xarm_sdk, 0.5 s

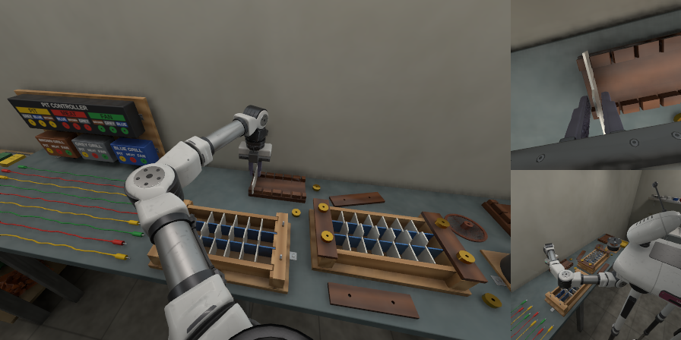R 820 126 935, 0 0 -100, 2 -100 0, 18. Base. Camera 254 16 1409, 77 15 -63, 19 -98 0
arm.set_servo_cartesian([819.9, 125.7, 934.8, -179.9, 0.1, 1.3])
arm.set_gripper_position(140)
base.move(0.0, 0.0, 0.0)

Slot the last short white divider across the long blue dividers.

arm.set_servo_cartesian([820.0, 125.7, 935.0, -179.9, 0.0, 1.2])
arm.set_gripper_position(1)
base.move(0.0, -0.2, 0.0)
